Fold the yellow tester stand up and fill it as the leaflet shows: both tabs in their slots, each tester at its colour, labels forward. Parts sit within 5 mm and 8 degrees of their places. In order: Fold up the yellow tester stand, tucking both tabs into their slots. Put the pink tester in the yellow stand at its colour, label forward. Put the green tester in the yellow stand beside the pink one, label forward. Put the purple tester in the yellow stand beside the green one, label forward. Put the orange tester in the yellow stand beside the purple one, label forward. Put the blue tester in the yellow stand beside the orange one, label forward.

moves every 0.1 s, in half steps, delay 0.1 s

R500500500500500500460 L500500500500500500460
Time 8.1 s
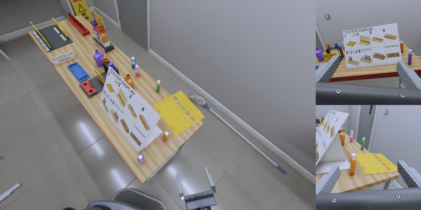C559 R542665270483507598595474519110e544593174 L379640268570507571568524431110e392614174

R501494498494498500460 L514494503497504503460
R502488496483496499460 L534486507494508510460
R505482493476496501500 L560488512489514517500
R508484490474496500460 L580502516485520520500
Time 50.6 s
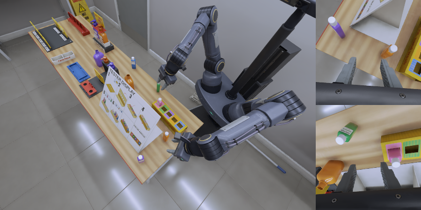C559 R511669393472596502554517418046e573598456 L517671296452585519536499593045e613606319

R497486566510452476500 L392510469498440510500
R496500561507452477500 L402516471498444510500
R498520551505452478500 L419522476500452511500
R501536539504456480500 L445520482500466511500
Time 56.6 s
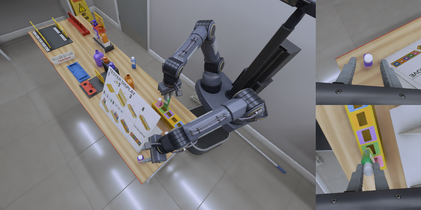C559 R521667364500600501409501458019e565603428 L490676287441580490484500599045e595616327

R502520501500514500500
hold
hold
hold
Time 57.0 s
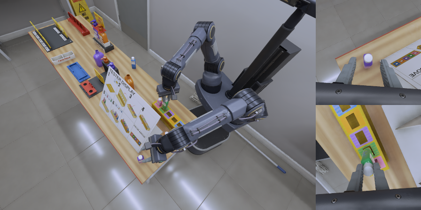C559 R520672363500600500405500470019e565604427 L490676288441580490484500599045e595616327

R499502502500502500500
R499506502500504500500
R499512502
R502516501
R502524501
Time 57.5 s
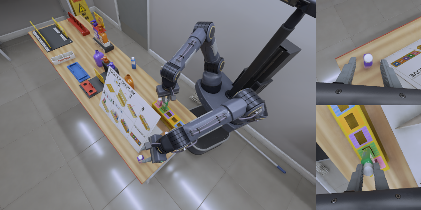C559 R519674363500600500404501472019e565604427 L490676288441580490484500599045e595616327

R501530503
R501536503
R501536503
R502534501
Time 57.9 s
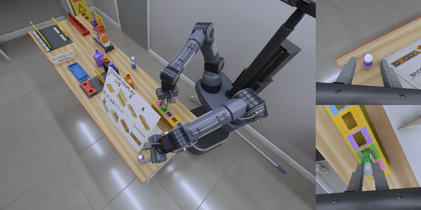C559 R520681363500600501404501472019e563605426 L490676288441580490484500599045e595616327

R502524501
R502516501
hold
R502502501
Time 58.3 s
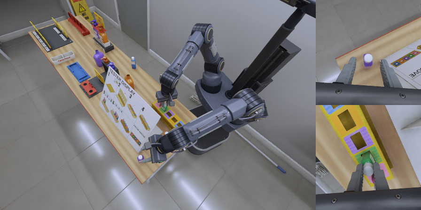C559 R519686363500600501404501472019e563606425 L490676288441580490484500599045e595616327

hold
hold
hold
R502498501500500500513
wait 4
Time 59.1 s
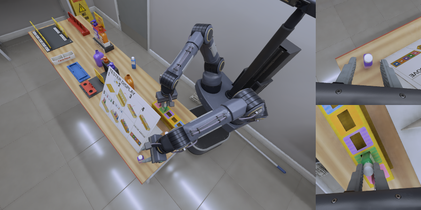C559 R519686363500600501404501472019e563606425 L490676288441580490484500599045e595616327

hold
hold
hold
R498482510497492503514 L497506501
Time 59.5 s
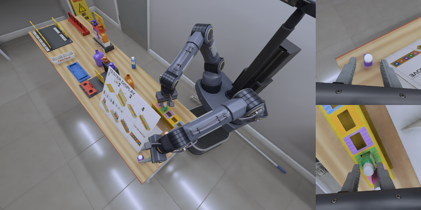C559 R519686363500600501404501472032e563606425 L490676288441580490484500599045e595616327

R493454523493476506500 L492518499
R483438547492460510500 L486530498500500500491
R472444573491452511500 L484534498
R464458593493448512500 L485532500
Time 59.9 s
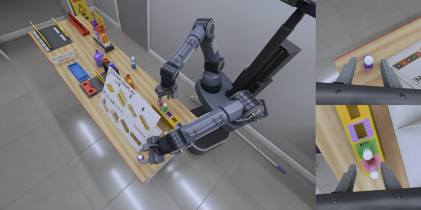C559 R516676372495600494414493449046e566602437 L487682287442581490484500599045e591619326

R460470603492446514500 L489520500
R459480606493444517500 L494510500501500503477
R459488611493444517500
R460494609495446517500 L502500501500500500500
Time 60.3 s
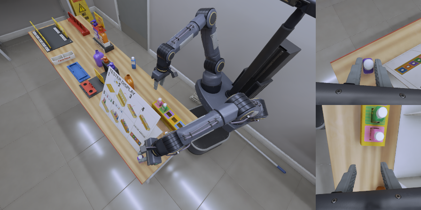C559 R507671394488598486441481421046e571599454 L485685287441580490484500599019e590622325

R458496608496446520500
R460498603498448521500
R464500598501452520500 L504500502500500500494
R466502594501454520500
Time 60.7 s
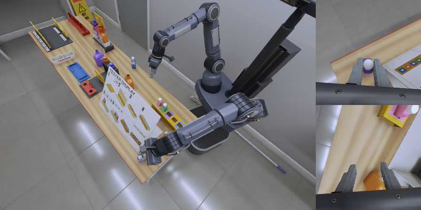C559 R498671416481596478477474406046e577598464 L485685287441580490484500599018e590622325

R466502592501454520500
R465502591500454522500
R465504590502456522500
R468504588504458523500
